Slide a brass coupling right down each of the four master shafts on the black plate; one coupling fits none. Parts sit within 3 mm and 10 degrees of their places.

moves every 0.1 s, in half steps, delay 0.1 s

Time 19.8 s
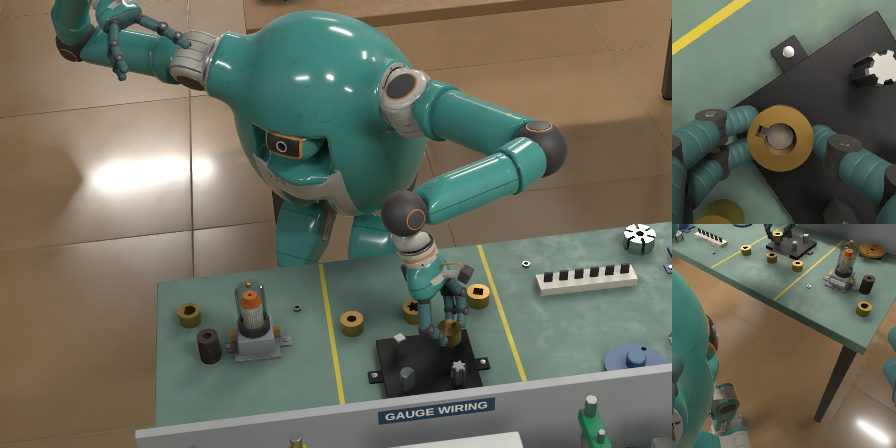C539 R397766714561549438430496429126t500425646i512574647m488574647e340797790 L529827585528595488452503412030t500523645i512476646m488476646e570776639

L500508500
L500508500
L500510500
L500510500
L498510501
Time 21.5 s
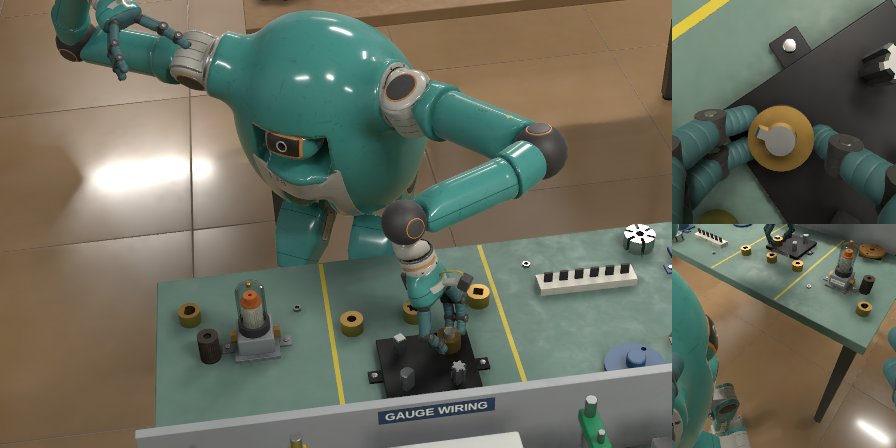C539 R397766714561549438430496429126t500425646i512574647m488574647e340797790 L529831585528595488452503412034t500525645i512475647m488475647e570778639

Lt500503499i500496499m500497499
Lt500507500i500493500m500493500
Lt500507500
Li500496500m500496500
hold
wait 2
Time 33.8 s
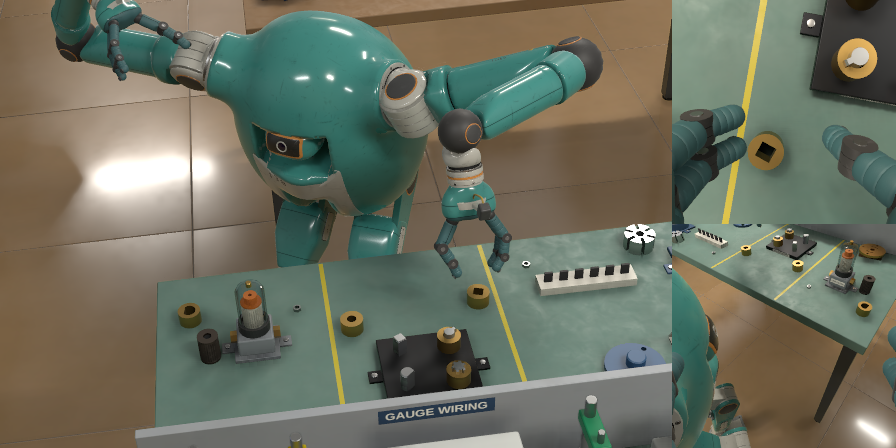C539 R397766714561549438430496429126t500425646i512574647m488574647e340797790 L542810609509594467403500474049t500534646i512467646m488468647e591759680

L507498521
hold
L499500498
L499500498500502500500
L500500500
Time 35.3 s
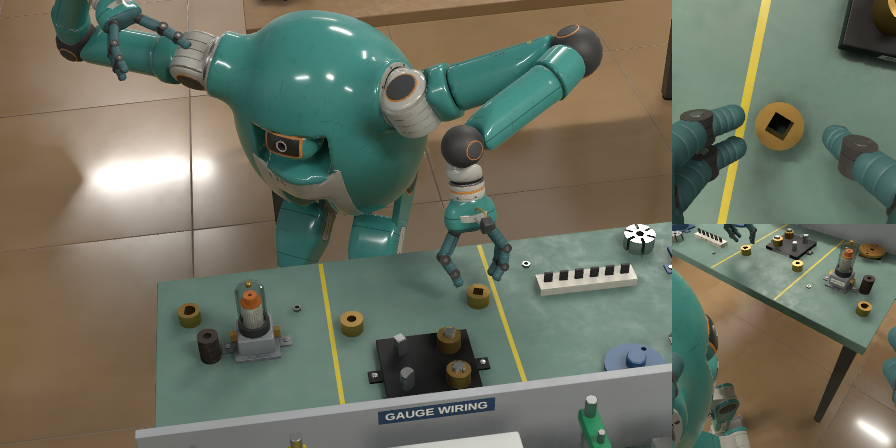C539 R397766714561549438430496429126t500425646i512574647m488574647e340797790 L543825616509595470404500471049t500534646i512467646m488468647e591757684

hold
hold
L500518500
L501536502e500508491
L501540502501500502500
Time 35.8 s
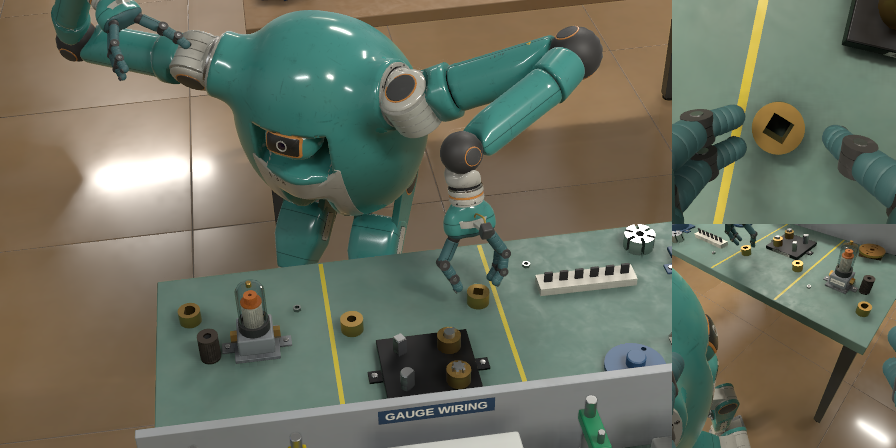C539 R397766714561549438430496429126t500425646i512574647m488574647e340797790 L543828616509595471405500470049t500534646i512467646m488468647e591757683

L500534500
L500520500
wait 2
Lt500496500i500504500m500504500
Lt500495500i500505500m500505500
L500500500t500495500m500505500
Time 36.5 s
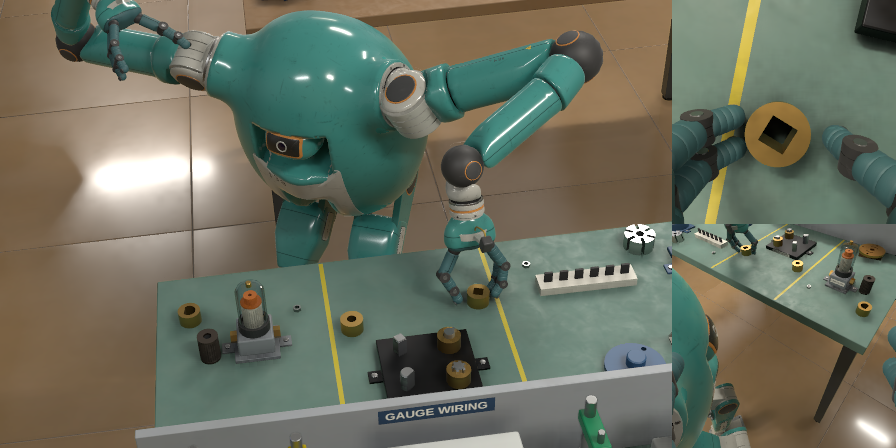C539 R397766714561549438430496429126t500425646i512574647m488574647e340797790 L544834616509595471405500470048t500533646i512468646m488468647e591758681

Lt500494500i500505500m500505500
Lt500494500i500500501m500505500
Lt500494500i500499500m500505500
Lt500494500m500505500
Lt500494498i500506499m500505499
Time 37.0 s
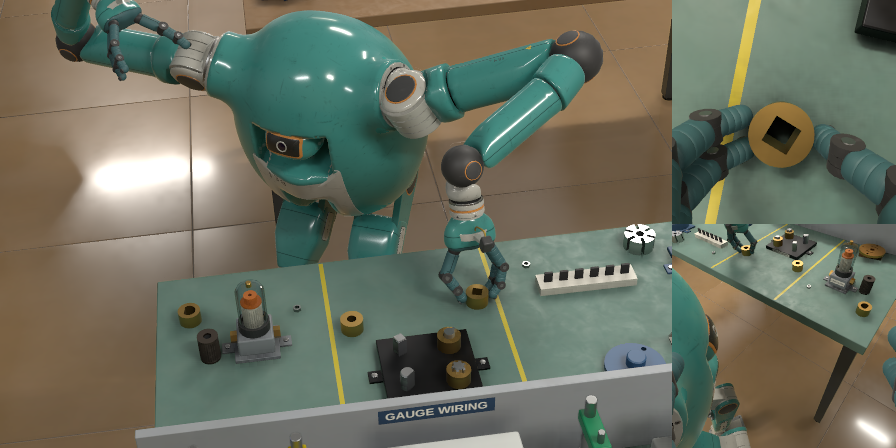C539 R397766714561549438430496429126t500425646i512574647m488574647e340797790 L544834616509595471405500470035t500525646i512472647m488475647e591758681

Lt500483493i500515496m500513495
Lt500473488i500523493m500522492
L500496500t500470485i500524491m500525490
L500478500t500475489i500520494m500521493
L501454497499502498500t500477490i500519494m500520493
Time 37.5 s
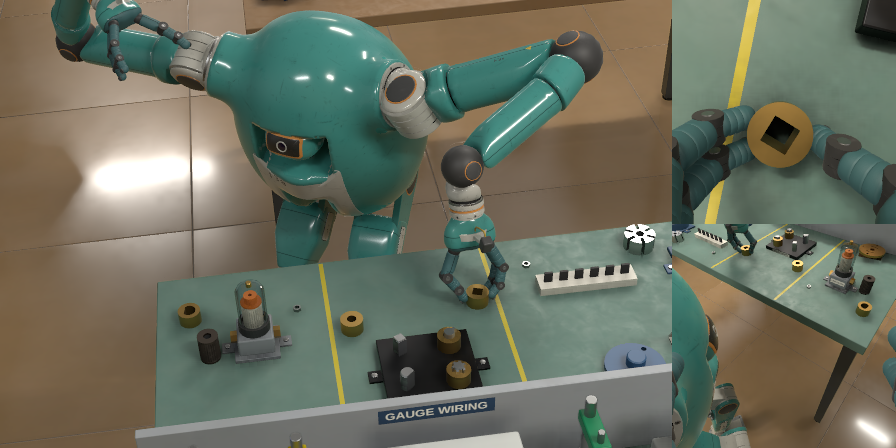C539 R397766714561549438430496429126t500425646i512574647m488574647e340797790 L543834616509595471405500470030t500523645i512474646m488476646e591758681

L494434494499514498500
L485426485502526499500t500474488i500522493m500523492
L465440464502534499500t500470486i500525492m500525491
L443464444502540499500t500468483i500527490m500528489
L431484434502542499500
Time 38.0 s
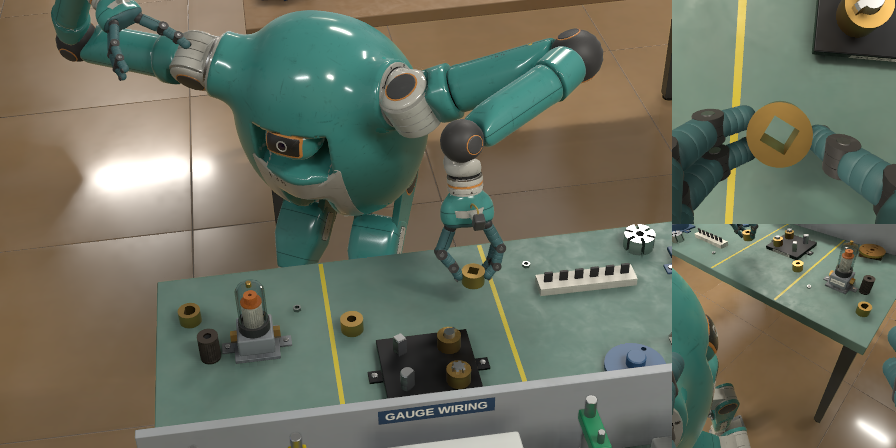C539 R397766715561549438430496429126t500425646i512574647m488574647e340797790 L539819612504595470401500487030t500522645i512474646m488476646e591758680

L429494434500542500500
L429498434499542498500t500468484
L430498433499540498500
L433500438500536500500
L441500445500532500500
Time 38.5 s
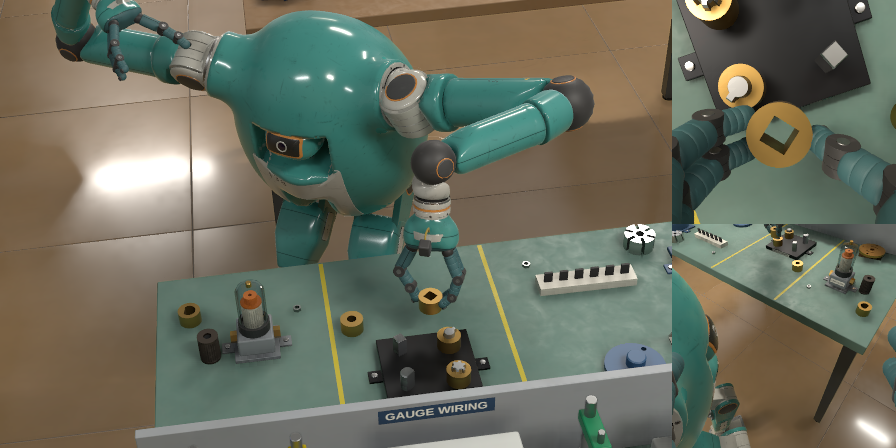C539 R397766714561549438430496429126t500425646i512574647m488574647e340797790 L520817594493596472404501527030t500522645i512474646m488476646e582767655

L455504458499526498500e464516453
L466508470499518498500
L483512484498510501500
L495514496
L500508500
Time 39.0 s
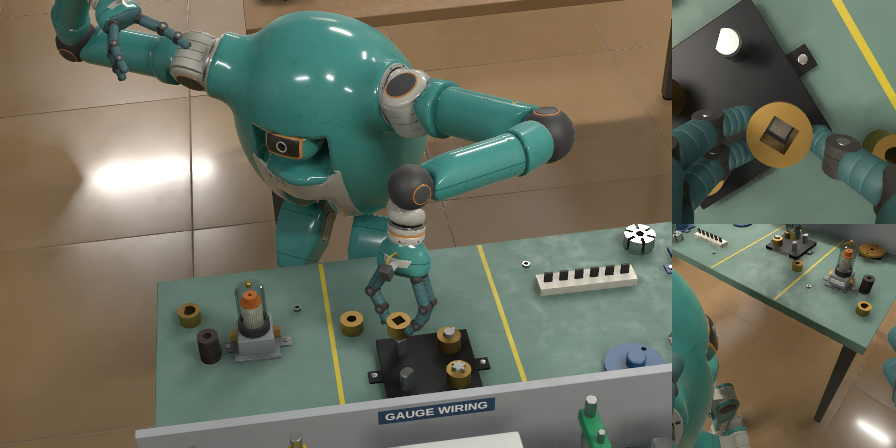C539 R397766714561549438430496429126t500425646i512574647m488574647e339797790 L509819583488596475412501547030t500522645i512474646m488476646e574772643

hold
hold
hold
L501498502
L502502504
L502504504500502500500
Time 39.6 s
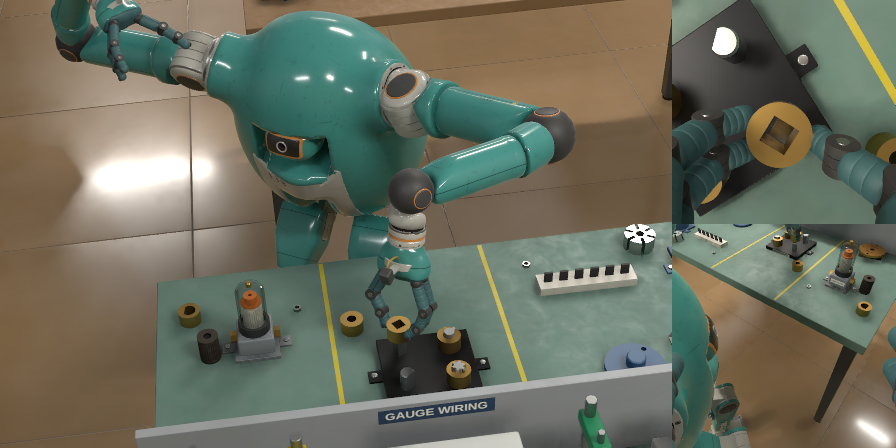C539 R397766714561549438430496429126t500425646i512574647m488574647e339797790 L509820583488596474412501547030t500522645i512474646m488476646e574773643

L501508502
L501510502
L501510502
L501508502
L500510500
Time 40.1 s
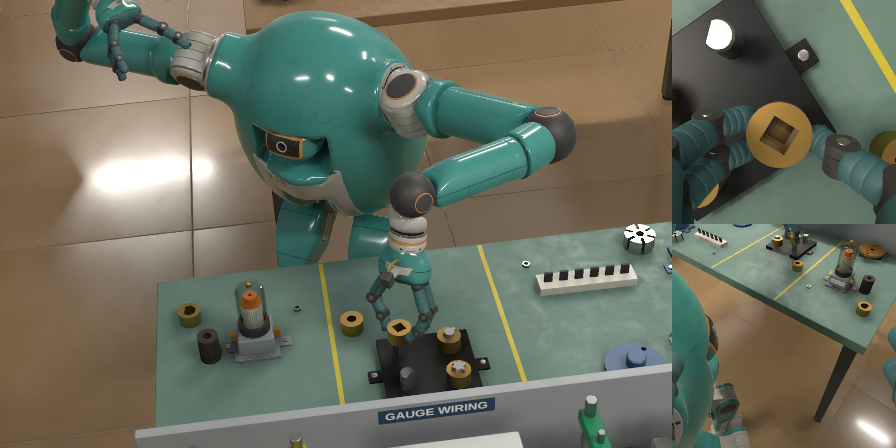C539 R397766714561549438430496429126t500425646i512574647m488574647e339797790 L509823583487596474412501548030t500522645i512474646m488476646e575773644

L500510500
L500510500
L500510500
L500510500
L500510500
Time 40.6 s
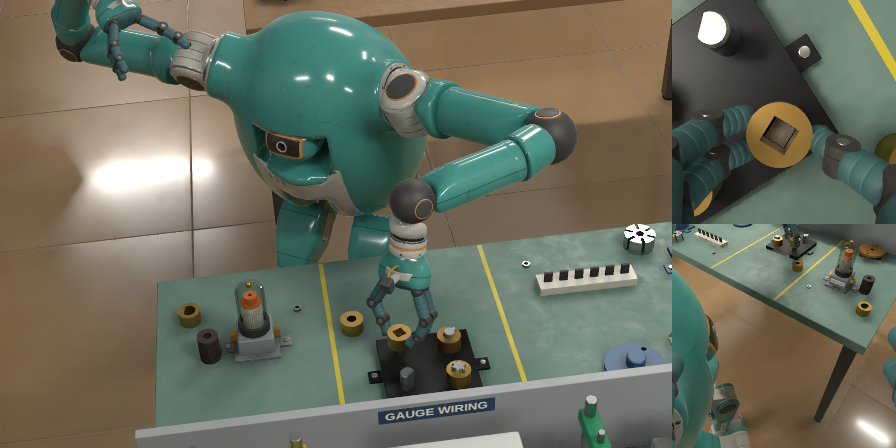C539 R397766714561549438430496429126t500425646i512574647m488574647e339797790 L509826583488596474412501547030t500522645i512474646m488476646e575774644

L500510500
L500510500
L500508500
L500508500
L500510500
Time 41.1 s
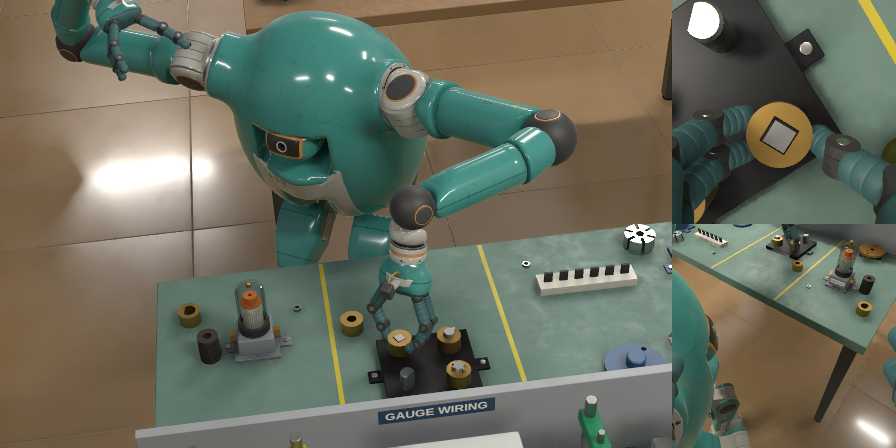C539 R397766714561549438430496429126t500425646i512574647m488574647e339797790 L509829583488596474412502547030t500522645i512474646m488476646e575774644

L500508500
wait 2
L500500500t500476490i500521493m500521493
Lt500491497i500508498m500508498
Lt500501500i500499500m500499500
Lt500502500i500498500m500498500
Lt500503500i500497500m500497500
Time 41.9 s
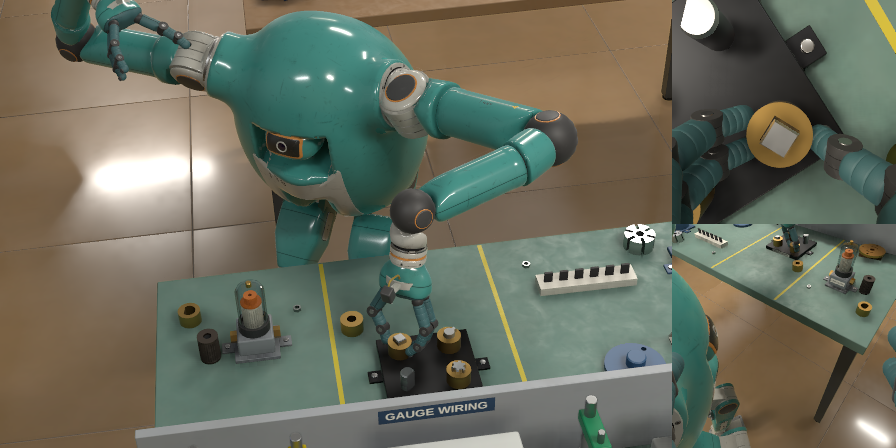C539 R397766714561549438430496429126t500425646i512574647m488574647e339797790 L509831583488596474412502547034t500524645i512472647m488474647e575775644

Lt500503500i500496500m500496500
Lt500509500i500493500m500493500
Li500495500
Lt500506500i500498500m500496500
Lm500499500
Li500501500
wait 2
L500478500
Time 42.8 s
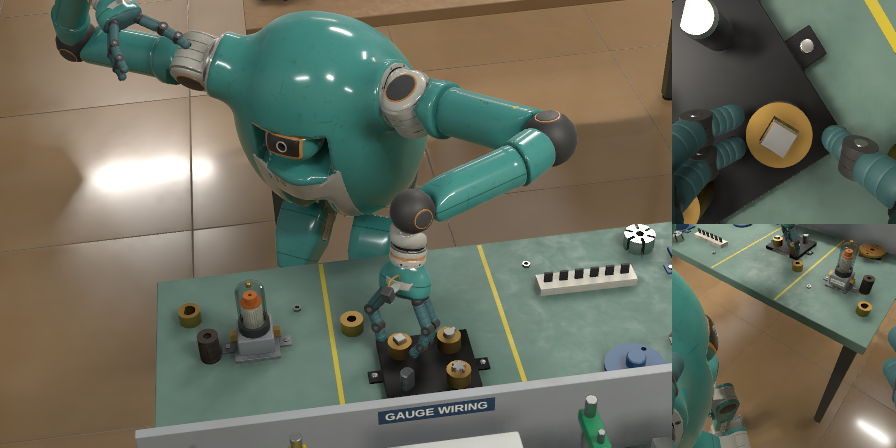C539 R397766714561549438430496429126t500425646i512574647m488574647e339797790 L509831583488596474412502547049t500533645i512467647m488467647e575775644

L498452501
L489434513
L476432527499502498500
L455450548500506500500
L438468567500508500500
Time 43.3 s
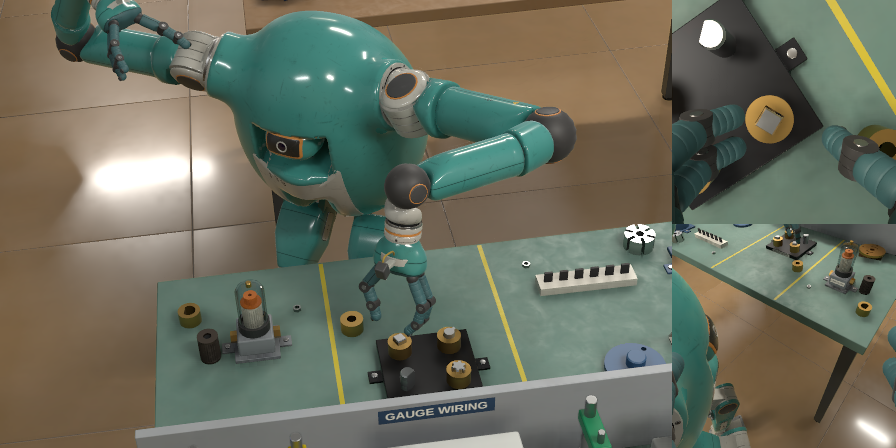C539 R397766714561549438430496429126t500425646i512574647m488574647e339797790 L506818586488596474412502548049t500533645i512467647m488467647e574772643

L429480576498510501500e480492483
L427486577499510503500
L427488577499510503500
L429488576499510503500
L427486572501510502500
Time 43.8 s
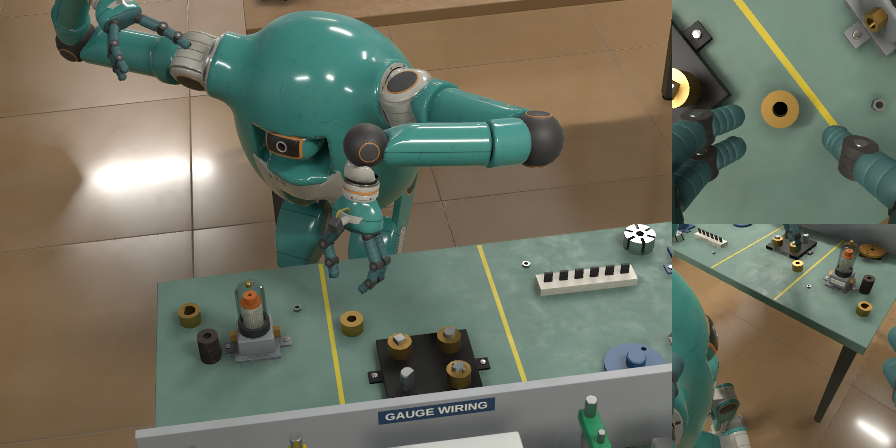C539 R397766714561549438430496429126t500425646i512574647m488574647e339797790 L487812606484595474417502556049t500533645i512467647m488467647e567771638

L424486570501512502500
L414486552498512501500e420494456
L405486530498510501500
L399486506499510503500
L398488486499510503500
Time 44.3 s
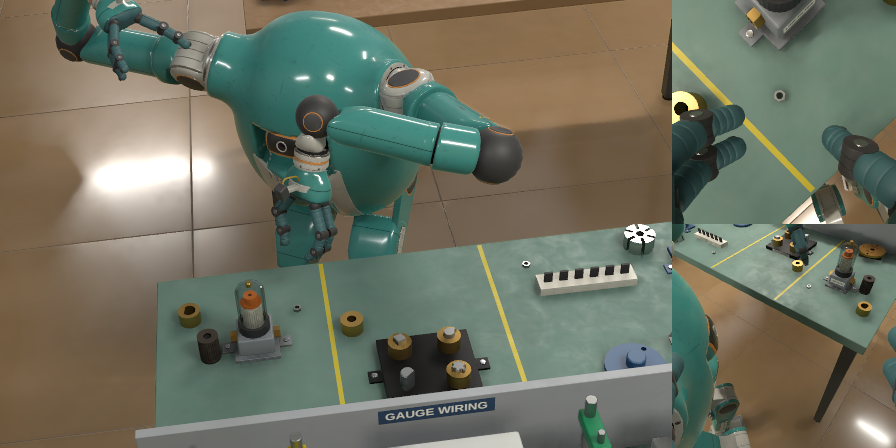C539 R397766714561549438430496429126t500425646i512574647m488574647e339797790 L464808622481595475423502564049t500533645i512467647m488467647e547770626

L397488480499510503500
L397488477499510503500
L397488477499510503500
L398488479498510501500
L407488482496510502500
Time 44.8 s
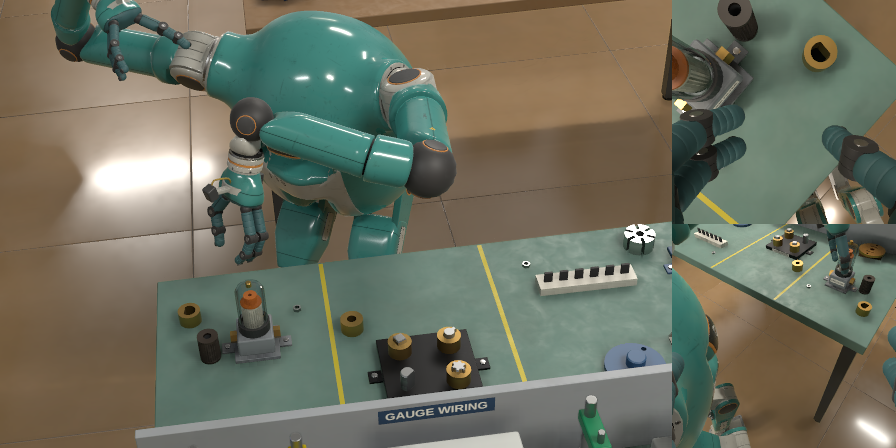C539 R397766714561549438430496429126t500425646i512574647m488574647e339797790 L436805617477595477429500571049t500533645i512467647m488467647e519771621

L418488482497510504500
L438494485499508503500
L457500491
L479502495498502501500
L495500498
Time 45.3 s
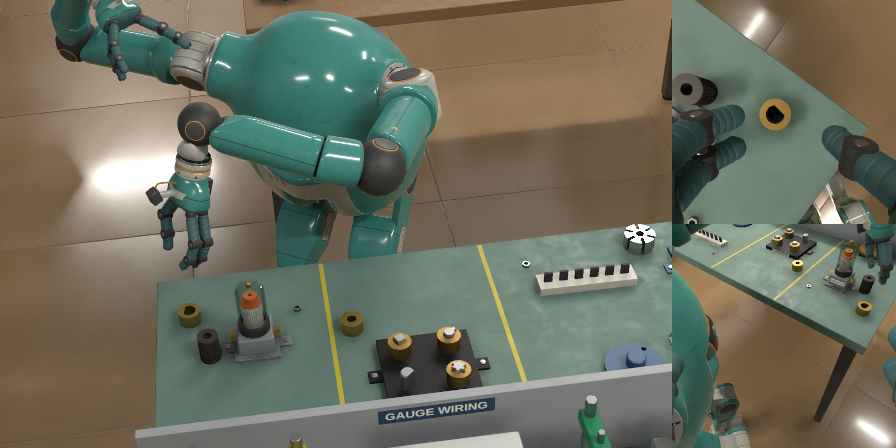C539 R397766714561549438430496429126t500425646i512574647m488574647e339797790 L416803613475594478435500576049t500533645i512467647m488467647e501770623

hold
hold
L504518498501516502500
L504536495500536500500
L509552491500552500500
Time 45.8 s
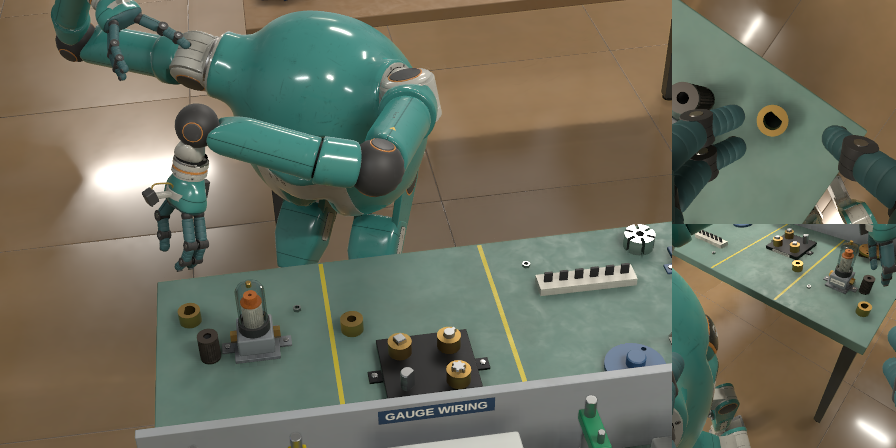C539 R397766714561549438430496429126t500425646i512574647m488574647e339797790 L415804612473594479439500579049t500533645i512467647m488467647e502772622

L509560491500562500500
L509564491501564502500
L505560493501562502500
L503548494500550500500
L501534497500536500500
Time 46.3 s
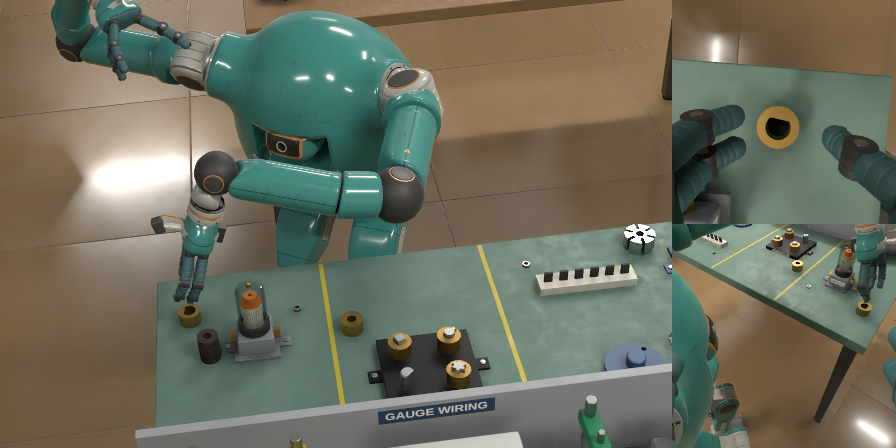C539 R397766714561549438430496429126t500425646i512574647m488574647e339797790 L417820610464593496489500599049t500533645i512467647m488467647e509784620

L500516500498518501500
hold
L500500500500500500500
hold
L500502500
L501510497
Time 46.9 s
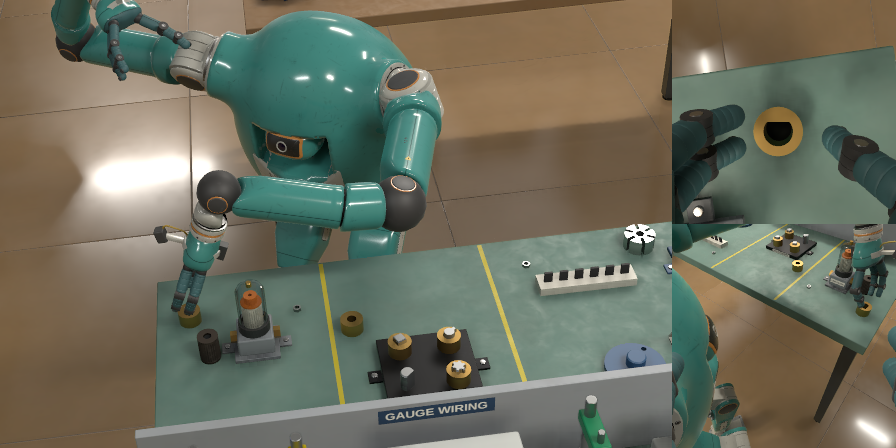C539 R397766714561549438430496429126t500425646i512574647m488574647e339797790 L417825610464593502506500600049t500533645i512467647m488467647e510787619

L503522496
L503532496
L501538497
L500534500
L500522500
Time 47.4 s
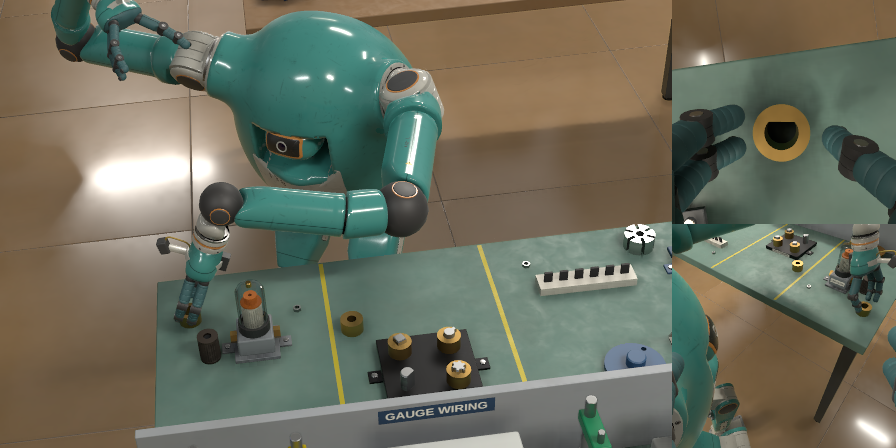C539 R397766714561549438430496429126t500425646i512574647m488574647e339797790 L418832609464593502506500600049t500533645i512467647m488467647e510791619

L500512500
hold
hold
hold
Lt500496501i500505500m500505500
hold
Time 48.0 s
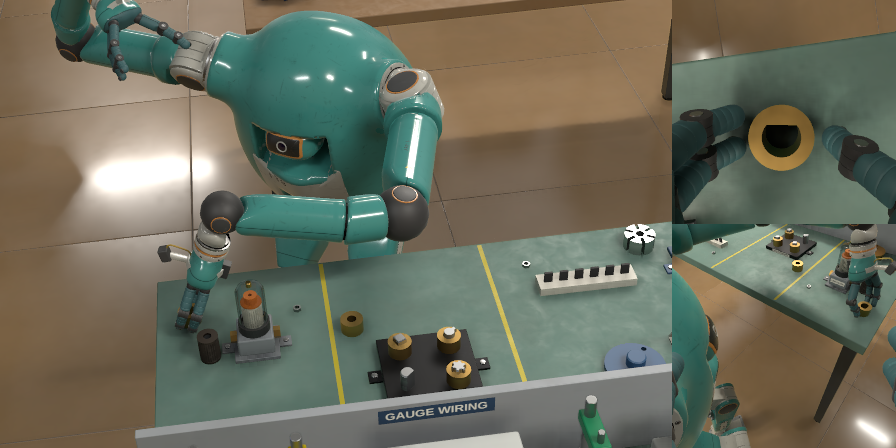C539 R397766714561549438430496429126t500425646i512574647m488574647e339797790 L417835609464593502506500600049t500533645i512467647m488468647e511792619

Lt500496500i500505500m500505500
Lt500495500i500505500m500505500
Lt500495500i500505500m500505500
Lt500495500i500505500m500505500
Lt500495500i500505500m500501500
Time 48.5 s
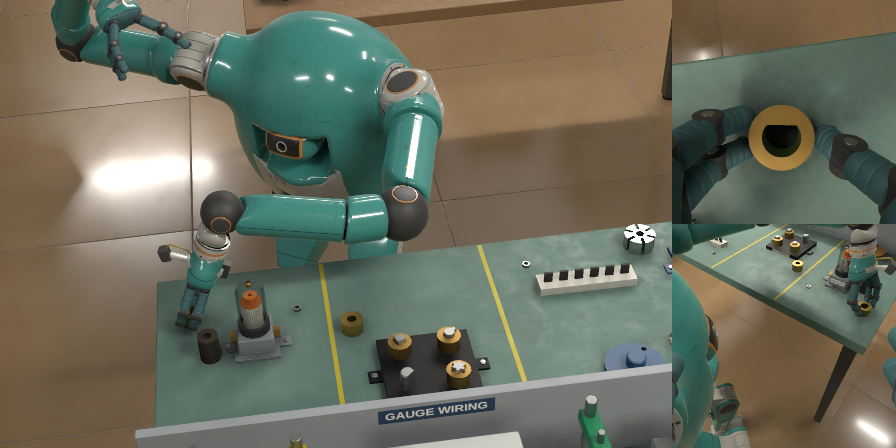C539 R397766714561549438430496429126t500425646i512574647m488574647e339797790 L417835609464593502506500600035t500527646i512474647m488474647e511792619

Lt500494498i500504499m500505499
Lt500481493i500514496m500515496
Lt500469486i500523491m500525491
L500488500t500467483i500527489m500527489
L500464500t500466483i500527489m500528489
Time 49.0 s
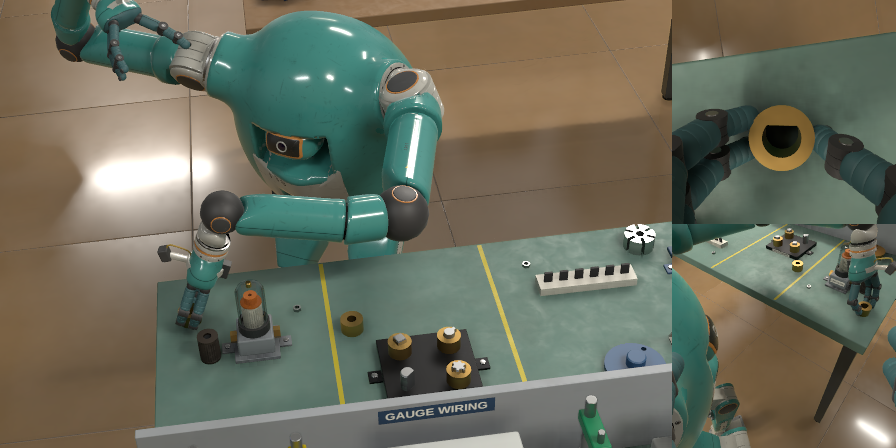C539 R397766714561549438430496429126t500425646i512574647m488574647e339797790 L417835609464593502506500600030t500524645i512476646m488476647e511792619

L500436500
L502416499t500468484e496450502
L502402499500490500500
L500394500500472500500
L498390501500458500500
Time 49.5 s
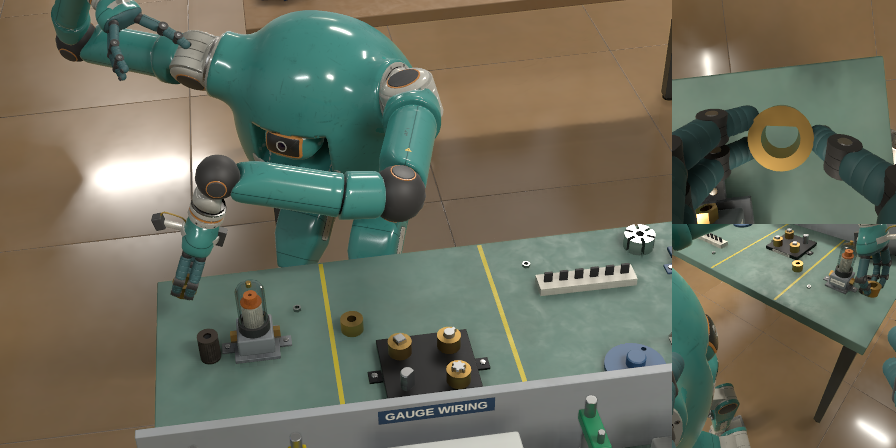C539 R397766714561549438430496429126t500425646i512574647m488574647e340797790 L418814609464593500500500600030t500523645i512476646m488476647e509782620

L500388500497452499500
L515398494497450499500
L542414480500450500500
L568442466500450500500
L586474457500450500500
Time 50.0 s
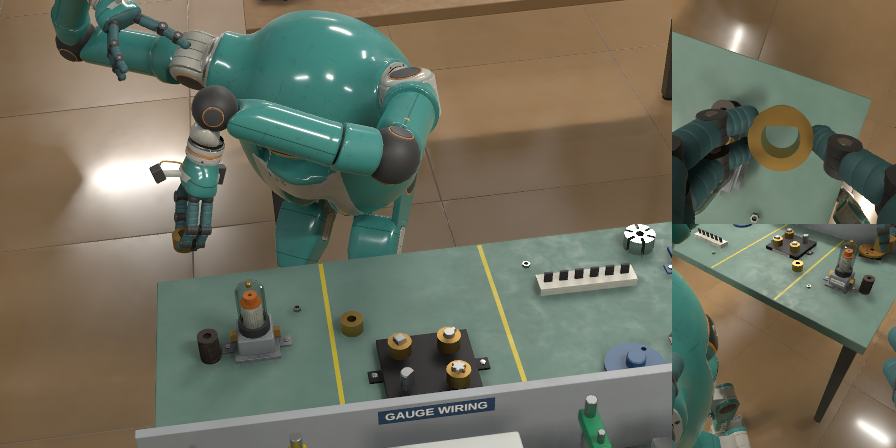C539 R397766714561549438430496429126t500425646i512574647m488574647e340797790 L424788606468594484456500590030t500523645i512476646m488476647e508765623

L595494452500450500500
L596500451500450500500
L596498451500450500500
L596498451500450500500
L596498451499452498500e558490512
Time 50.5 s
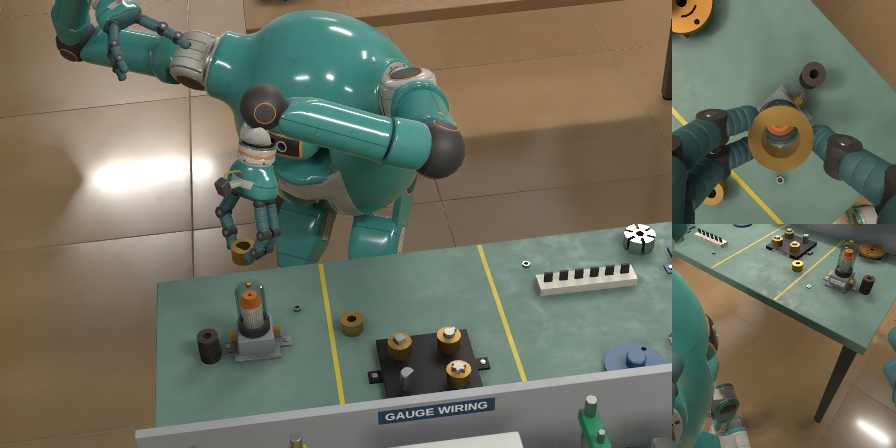C539 R397766714561549438430496429126t500425646i512574647m488574647e340797790 L450786593479594471419500559030t500523645i512476646m488476647e526763623

L595498452499452498500
L595498452500450500500
L595498452500450500500
L596498451500450500500
L596498451499450498500
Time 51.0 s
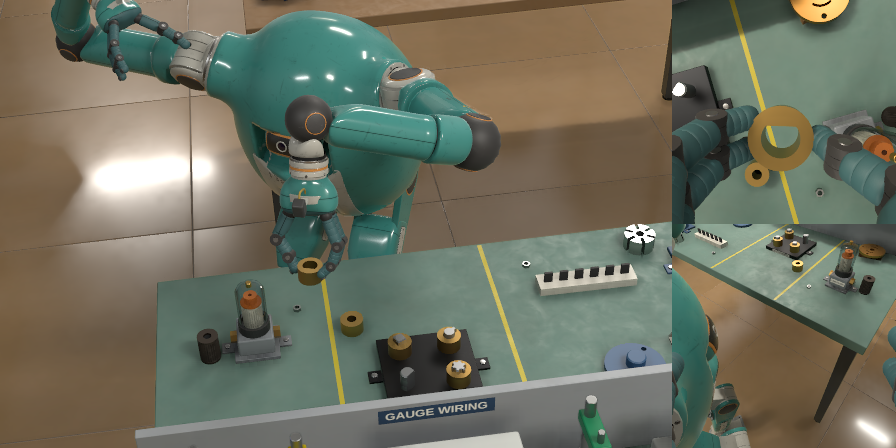C539 R397766714561549438430496429126t500425646i512574647m488574647e340797790 L477786580495594466401501515030t500523645i512476646m488476647e540762626

L595498450499450498500
L594496450500452500500
L590508452500452500500
L585526455499450498500
L565554465499450498500
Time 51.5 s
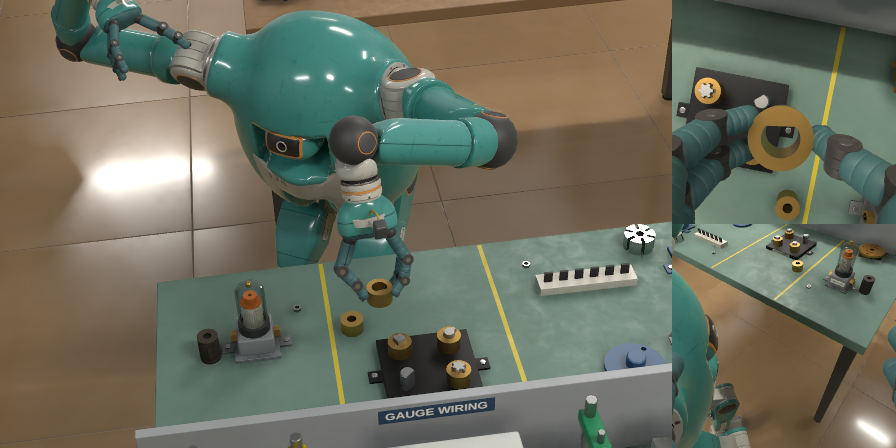C539 R397766714561549438430496429126t500425646i512574647m488574647e340797790 L504788566512594468405501468030t500523645i512476646m488476647e548763629

L532584483500450500500
L508598494498454501500e500530491
L499594498498458501500e494530489
L498578501500470500500e496526493
L498562501500486500500
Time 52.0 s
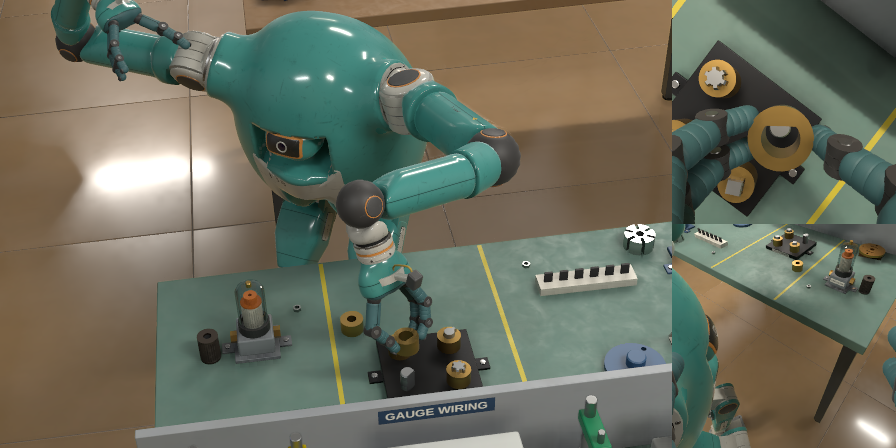C539 R397766714561549438430496429126t500425646i512574647m488574647e339797790 L511811563525594477428502431030t500523645i512476646m488476647e549771627

L501544502
L501528502
L500514500
L498504501
hold
